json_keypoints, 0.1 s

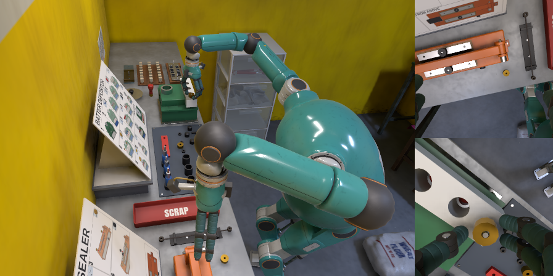R 521 -340 144, 0 0 -100, -84 54 0, 33, tips 0 -26 146, 12 25 147, -12 25 147. L 394 464 301, 0 0 -100, 0 -100 0, 126, tips 0 75 145, 12 -74 147, -12 -74 147. Base. Camera 397 858 862, 2 -78 -63, -99 -8 7
{"right": {"points": [521.0, -339.7, 264.1, 543.1, -354.0, 144.0, 498.0, -325.2, 144.2], "thumb": [0.0, -25.7, 145.8], "index": [11.5, 24.7, 146.7], "middle": [-11.5, 25.1, 146.7]}, "left": {"points": [393.5, 464.0, 421.2, 393.5, 390.9, 301.2, 393.5, 537.0, 301.2], "thumb": [0.0, 75.1, 145.4], "index": [11.5, -74.1, 146.5], "middle": [-11.5, -74.1, 146.5]}, "base": [0.0, 0.0, 0.000]}

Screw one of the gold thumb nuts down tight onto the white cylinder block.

{"right": {"points": [521.6, -338.7, 264.1, 548.1, -340.3, 144.0, 494.2, -337.4, 144.2], "thumb": [0.0, -25.8, 145.8], "middle": [-11.5, 25.4, 146.6]}, "left": {"points": [393.6, 464.0, 421.1, 393.6, 391.0, 301.1, 393.6, 537.1, 301.2]}}
